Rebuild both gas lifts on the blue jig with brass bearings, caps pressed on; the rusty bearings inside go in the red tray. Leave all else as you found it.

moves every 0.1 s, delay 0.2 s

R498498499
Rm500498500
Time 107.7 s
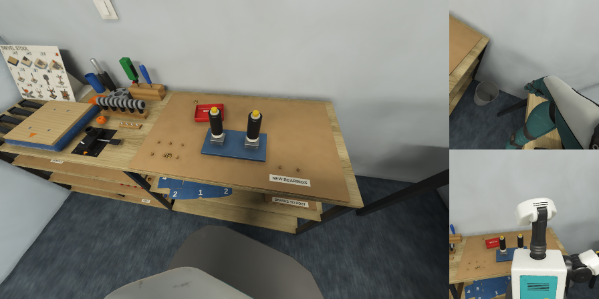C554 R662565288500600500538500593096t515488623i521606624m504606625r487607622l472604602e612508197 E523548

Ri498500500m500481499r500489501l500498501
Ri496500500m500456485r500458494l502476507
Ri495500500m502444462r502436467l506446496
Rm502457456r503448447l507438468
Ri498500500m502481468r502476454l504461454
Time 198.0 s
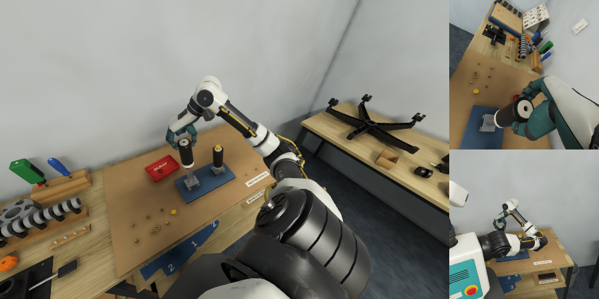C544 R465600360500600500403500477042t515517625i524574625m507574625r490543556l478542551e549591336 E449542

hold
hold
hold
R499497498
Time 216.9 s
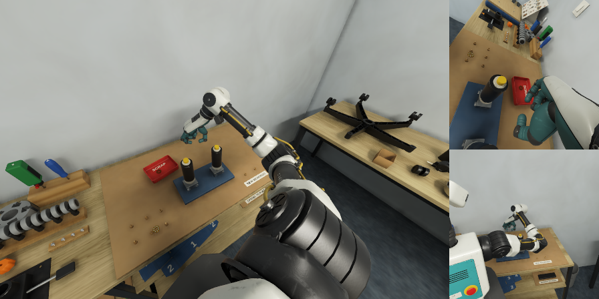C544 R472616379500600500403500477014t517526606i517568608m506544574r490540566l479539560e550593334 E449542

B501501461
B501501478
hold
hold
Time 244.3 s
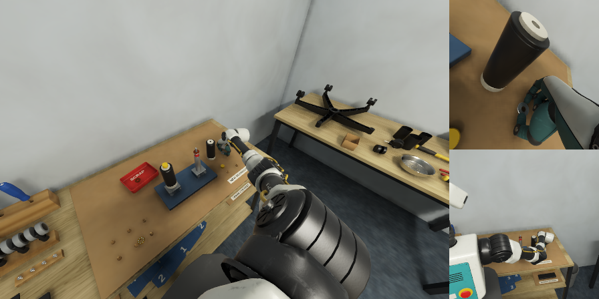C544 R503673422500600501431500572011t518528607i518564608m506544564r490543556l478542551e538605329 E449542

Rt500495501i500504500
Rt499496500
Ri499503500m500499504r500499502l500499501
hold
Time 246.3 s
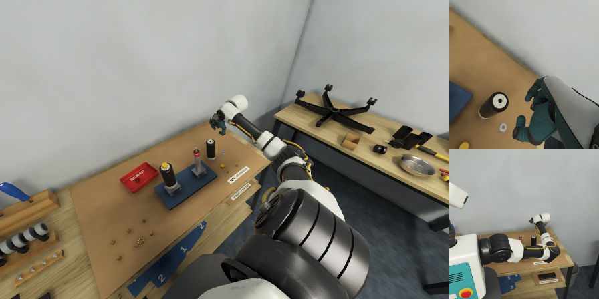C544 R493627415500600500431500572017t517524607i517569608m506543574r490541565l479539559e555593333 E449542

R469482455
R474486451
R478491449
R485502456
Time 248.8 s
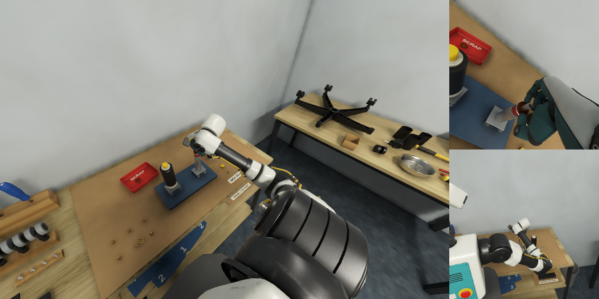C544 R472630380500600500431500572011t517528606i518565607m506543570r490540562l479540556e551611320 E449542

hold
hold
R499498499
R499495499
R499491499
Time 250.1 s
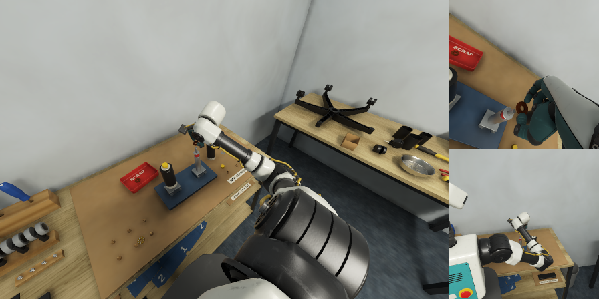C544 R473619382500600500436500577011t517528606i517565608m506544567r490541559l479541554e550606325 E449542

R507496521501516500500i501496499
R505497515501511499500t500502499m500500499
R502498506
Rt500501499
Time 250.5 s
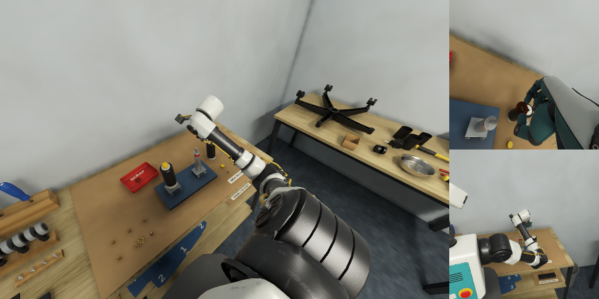C544 R476616392500600500460500592011t517528606i518565608m506544567r490541559l479541554e542608326 E449542

hold
Rm500500501
R500498499 B500501504
B499503514
B498506530
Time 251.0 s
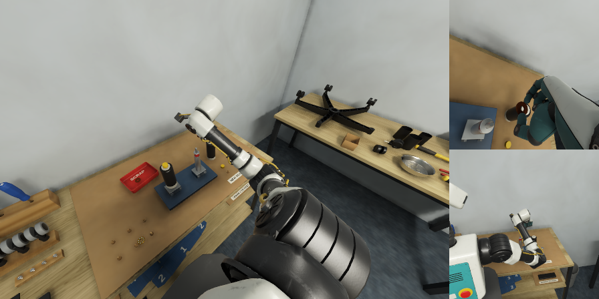C544 R476616393500600500461500592011t517528606i518565608m506544566r490541559l479541554e539609326 E449542

B497510545
B495513558
B494514566
B494515571
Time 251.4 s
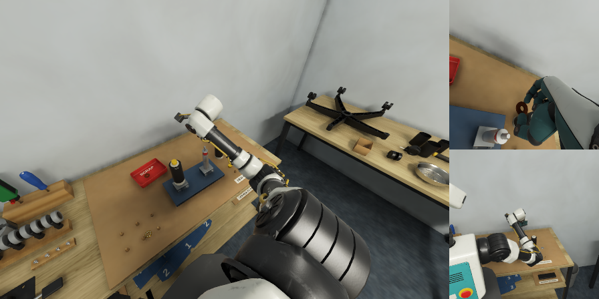C544 R476616392500600500461500592011t517528606i518565608m506544567r490541559l479541554e539609325 E449542

B495515572
B495514567
B495513560
B496511550
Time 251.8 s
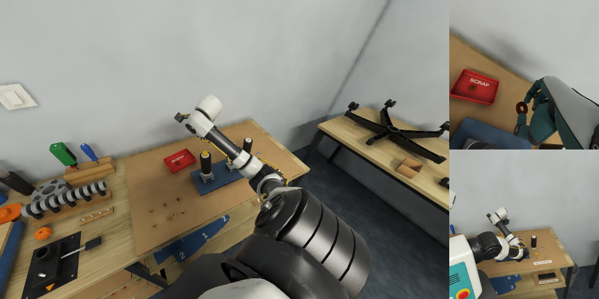C544 R476616393501600500461500592011t517528606i518565608m506544567r490541559l479541554e539609326 E449542

B497508537
B499504521
hold
hold
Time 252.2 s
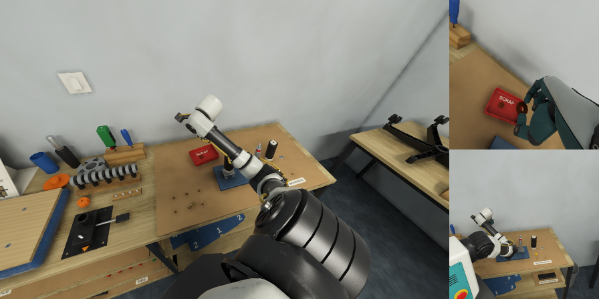C544 R476616393501600500461500592011t517528606i518565608m506544567r490541559l479541554e540609326 E449542

R500498499500500501500
hold
hold
hold
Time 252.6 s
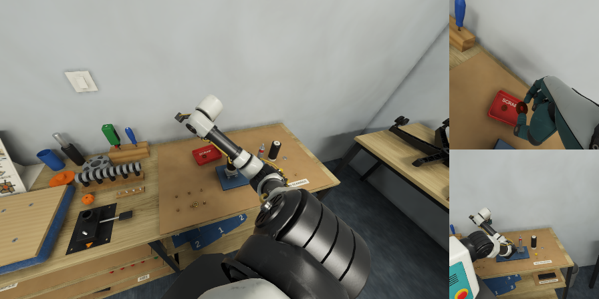C544 R476617393500600500461500592011t517528606i518565608m506544567r490541559l479541554e540609326 E449542

hold
hold
hold
R503512507500505500500
R505526516500510500500
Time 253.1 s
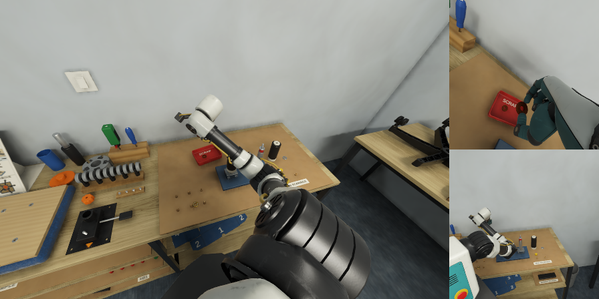C544 R476616393500600500461500592011t517528606i518565608m506544567r490541559l479541554e540609326 E449542

R507535522500514500500i500496498
R508537523500518500500t500502499i500495497m500500499
R508536522501520500500t500503499i501494497m500500498r499501499l500500499
R507535521501520500500m500500497r499501498l500500498
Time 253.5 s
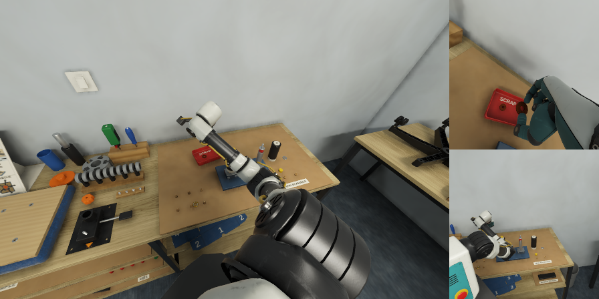C544 R477624397500600500470500595011t517528606i518565608m506544567r490541559l479541554e536612324 E449542

R507534521501520500500t500504498i501493497
R507535520501520500500t500505498m500501498r500501498l500501498
R506537518501519499500r500501498
R506538516501517499500
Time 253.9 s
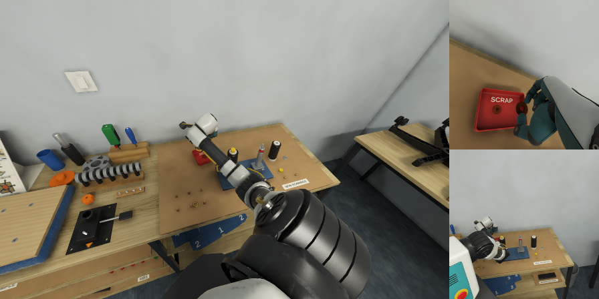C544 R481640407500600499498500600011t517528607i518564608m506544565r490542558l478541552e527615321 E449542

R504532511501513500500
R503524506501508500500
R501511501501504500500
R500502499t500503498i501495498
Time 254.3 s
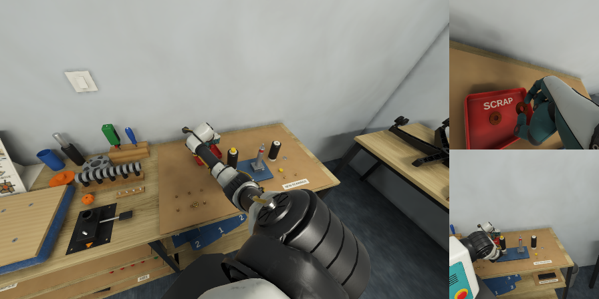C544 R483658415500600500525500597012t517528607i518564608m506545563r490543556l478542551e517614321 E449542

R500497499t500501499i501497499r500500501l500499501
Rm500499502r500499502l501499502
R500500499
R500510498m500499503r500499502
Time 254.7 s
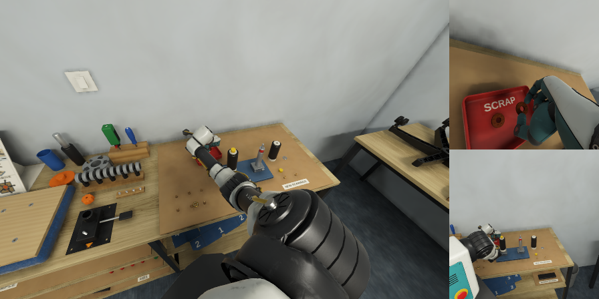C544 R484661416500600500529500596012t517528607i518564608m506545563r490543556l478542551e515614320 E449542

R500520497
R501522497
R500517498
R500508498
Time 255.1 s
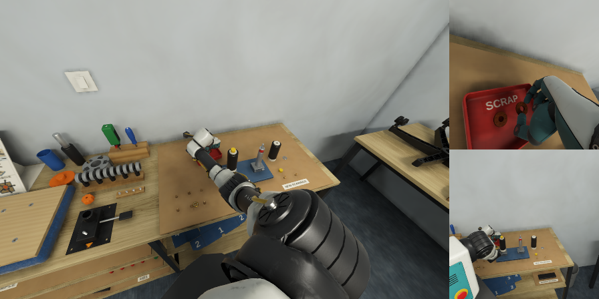C544 R484666416500600500529500596011t517528607i518564608m506544566r490542559l479541553e514615320 E449542

hold
hold
hold
Ri500498499
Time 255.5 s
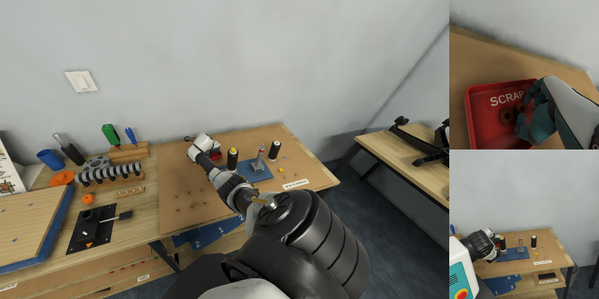C544 R484671416500600500529500596011t517528607i518564608m506544566r490541559l479541553e513615319 E449542

Rt500500501i500499500
Rt500498500i500502500
Rt500495500i500505500
Rt500496499m500500501r500500501l500500501
Ri499504500m500500504r500498503l500498503
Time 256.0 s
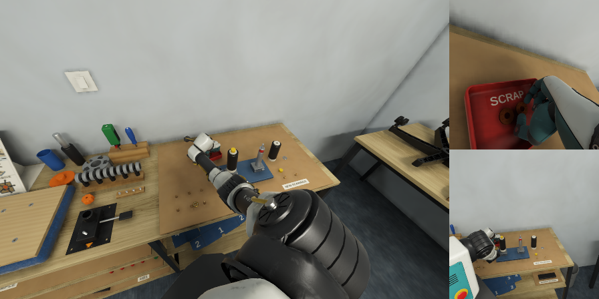C544 R484671416500600500529500596012t517527608i518564608m506544566r490541559l479541553e513615319 E449542

Rt499500500m500500506r500498503l501498503
Rr500498503l501498503
R500496499t500501500m500500504r500500502l501499502
R500493499r500500502l500500502
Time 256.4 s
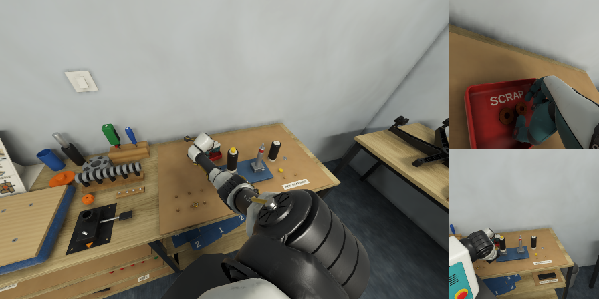C544 R484671416500600500529500596018t517524607i517570608m506544570r490540561l479539555e513615319 E449542

R501487499r500500502
R501481498r500500502l500500501
R499475494500498500500l500500501
R497470484500494500500r500501501l500500501
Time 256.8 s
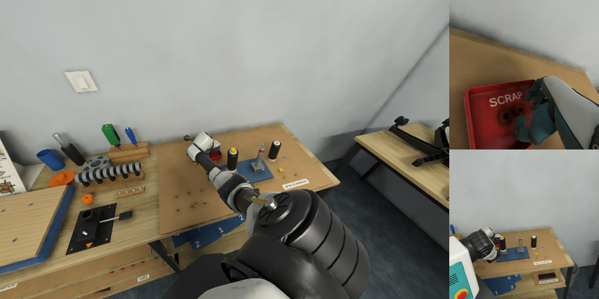C544 R484669416500600500529500596017t517524607i517570608m506544574r490539564l479539558e514615319 E449542

R496474471500489500500r500501501
R494481459500485500500l500501501
R493489453499482500500
R492493454499481500500
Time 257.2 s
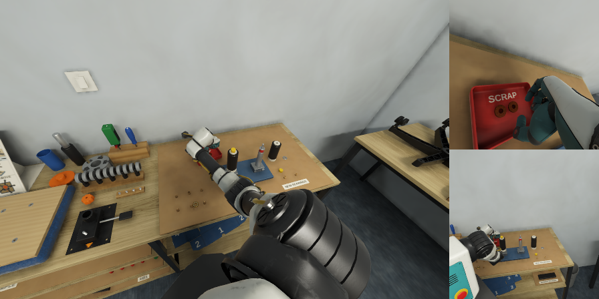C544 R483659410500600501521499598017t517525607i517570608m506544574r490540565l479539559e521618316 E449542

R493496457499481500500
R493498460499481500500
R493499461500481500500
R493499462500481501500
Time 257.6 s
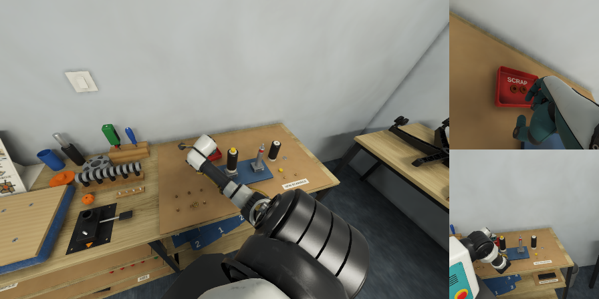C544 R480656391500600500495500600017t517525607i517570608m506544574r490540566l478539560e534624308 E449542

R494499462499481501500
R494499463499481500500
R494500463500482500500
R493500462500482500500
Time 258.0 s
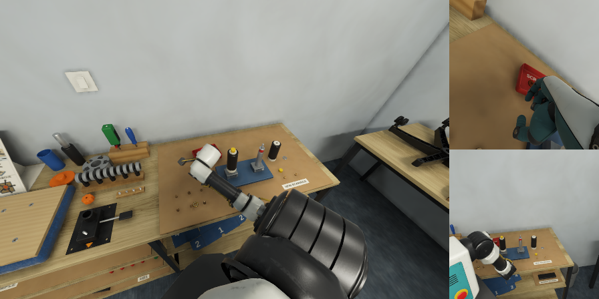C544 R478656377500600501471499596017t517525607i517570608m506544574r490540566l478539560e544627300 E449542

R493500460499481500500
R492501458499481500500
R492505457500482500500
R492510455500483500500
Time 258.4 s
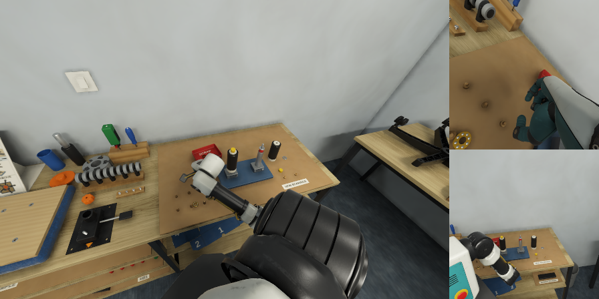C544 R475656359500600500443500582017t517525607i517570608m506544574r490540566l478539560e550629291 E449542

R493513461500486500500
R495516474499490500500
R498513488499495500500
R499507496
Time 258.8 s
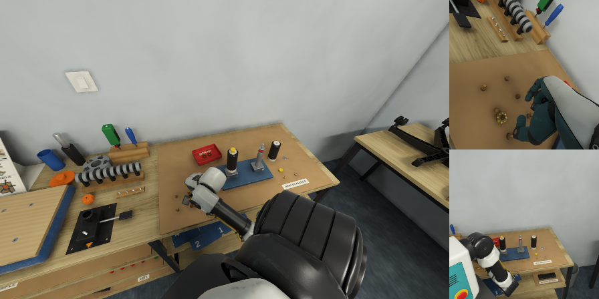C544 R472659344500600501426500567017t517525607i517570608m506544574r490540566l478539560e550632277 E449542

hold
R499499500500500500500
hold
R501505499
